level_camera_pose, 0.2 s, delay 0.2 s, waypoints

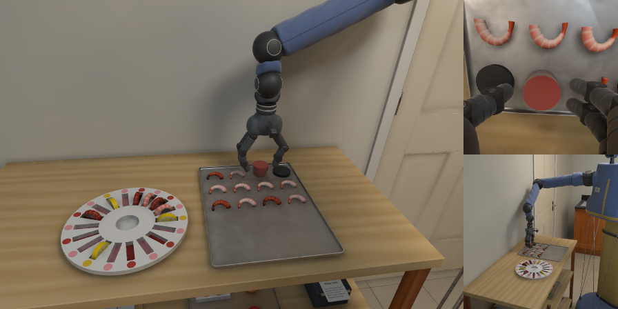R 113 519 867, 0 100 0, -99 0 -16, 75, tips 0 -49 177, 15 48 178, -15 48 178. Base. Camera 567, 2 49 87, 100 -3 0
R528630467500600500401500484075t500500500i500500500m500500500 B500500500

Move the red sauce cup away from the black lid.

R528630467500600500401500483075t500499500m500501500
